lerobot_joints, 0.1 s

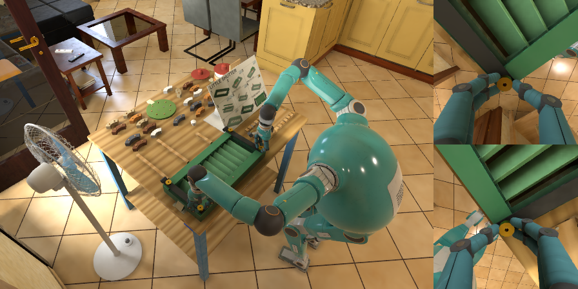R joints 146 35 -95 104 114 -72 128, 396 69 79, 1 1 -100, 82 -57 0, 18, tips 0 -19 145, 12 15 146, -12 18 146. L joints 60 114 -34 96 -69 84 -128, 441 515 78, -1 0 -100, -74 -68 1, 18, tips 0 19 145, 12 -17 147, -12 -16 146. Torso joints 338. Base. Camera 45 954 1122, 39 -55 -74, -82 -58 0
{"right_j1.pos": 146.3, "right_j2.pos": 34.8, "right_j3.pos": -94.8, "right_j4.pos": 104.1, "right_j5.pos": 114.4, "right_j6.pos": -72.3, "right_j7.pos": 128.1, "right_grip.pos": 14, "right_thumb_x.pos": 0.0, "right_thumb_y.pos": -18.6, "right_thumb_z.pos": 145.3, "right_index_x.pos": 11.5, "right_index_y.pos": 15.3, "right_index_z.pos": 146.2, "right_middle_x.pos": -11.5, "right_middle_y.pos": 18.1, "right_middle_z.pos": 146.3, "left_j1.pos": 60.4, "left_j2.pos": 114.2, "left_j3.pos": -34.2, "left_j4.pos": 96.3, "left_j5.pos": -69.4, "left_j6.pos": 84.1, "left_j7.pos": -127.8, "left_grip.pos": 15, "left_thumb_x.pos": 0.0, "left_thumb_y.pos": 18.7, "left_thumb_z.pos": 144.9, "left_index_x.pos": 11.5, "left_index_y.pos": -17.2, "left_index_z.pos": 146.8, "left_middle_x.pos": -11.5, "left_middle_y.pos": -16.3, "left_middle_z.pos": 145.9, "t1.pos": 337.6, "forward.pos": 0.0, "left.pos": 0.0, "turn_left.pos": 0.0}

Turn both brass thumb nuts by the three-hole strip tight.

{"right_j1.pos": 146.2, "right_j2.pos": 34.9, "right_j3.pos": -94.8, "right_j4.pos": 103.9, "right_j5.pos": 114.9, "right_j6.pos": -72.6, "right_j7.pos": 128.1, "right_grip.pos": 19, "right_thumb_x.pos": 0.0, "right_thumb_y.pos": -21.6, "right_thumb_z.pos": 144.3, "right_index_x.pos": 11.5, "right_index_y.pos": 19.3, "right_index_z.pos": 145.2, "right_middle_x.pos": -11.5, "right_middle_y.pos": 22.1, "right_middle_z.pos": 145.3, "left_j1.pos": 60.5, "left_j2.pos": 114.0, "left_j3.pos": -34.1, "left_j4.pos": 96.3, "left_j5.pos": -69.5, "left_j6.pos": 84.2, "left_j7.pos": -128.0, "left_grip.pos": 18, "left_thumb_x.pos": 0.0, "left_thumb_y.pos": 21.7, "left_thumb_z.pos": 144.0, "left_index_x.pos": 11.5, "left_index_y.pos": -20.2, "left_index_z.pos": 145.8, "left_middle_x.pos": -11.5, "left_middle_y.pos": -20.3, "left_middle_z.pos": 144.9, "t1.pos": 337.5, "forward.pos": 0.1, "left.pos": 0.0, "turn_left.pos": 0.0}
